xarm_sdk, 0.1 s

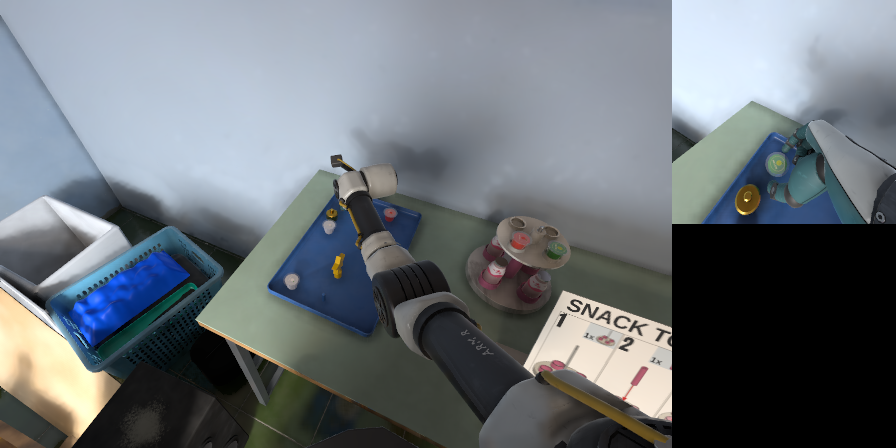R 729 -308 36, 24 32 -91, 80 -60 0, 29, tips 15 16 124, 15 78 125, 6 43 74, -10 40 66, -21 39 59. Base. Head -20 43. Camera 106 -32 655, 64 -25 -73, -34 -94 2
arm.set_servo_cartesian([728.6, -307.9, 35.6, -179.9, -24.0, 52.8])
arm.set_gripper_position(260)
arm.move_thumb(15.2, 16.1, 124.3)
arm.move_index(15.4, 77.5, 125.2)
arm.move_middle(6.1, 43.4, 74.1)
arm.move_ring(-9.9, 39.9, 66.0)
arm.move_little(-21.2, 39.1, 59.4)
base.move(0.0, 0.0, 0.0)
head.move(-20.2, 43.1)

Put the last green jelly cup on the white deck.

arm.set_servo_cartesian([731.1, -304.7, 25.6, -180.0, -24.0, 52.7])
arm.set_gripper_position(263)
arm.move_thumb(15.3, 16.0, 124.2)
arm.move_index(15.4, 77.9, 125.2)
arm.move_middle(6.1, 43.4, 74.2)
arm.move_ring(-9.9, 39.9, 65.9)
arm.move_little(-21.0, 39.0, 59.5)
base.move(0.2, 0.1, 0.0)
